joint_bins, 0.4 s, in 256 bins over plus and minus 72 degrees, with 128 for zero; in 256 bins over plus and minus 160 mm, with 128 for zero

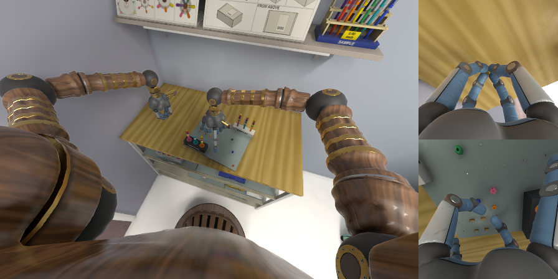R joints 13 81 -104 92 80 -76 -23, 622 91 893, 0 1 -100, -26 97 1, 19, tips 0 -19 163, 139 0 164, 0 19 163, -139 0 163. L joints 61 89 -111 93 87 -68 122, 683 440 900, 0 0 -100, -3 -100 0, 8, tips 0 13 177, 13 1 178, 0 -14 178, -14 1 178. Torso joints 387. Base. Camera 106 16 1617, 53 10 -84, 19 -98 0

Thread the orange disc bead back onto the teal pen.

125 126 127 127 126 129 130 25 128 128 128 129 128 127 128 128 128 126 128 126 128 128 128 128 128 128 128 0 128 128 128 128 128 128 128 128 128 128 128 128 128 128 128 128
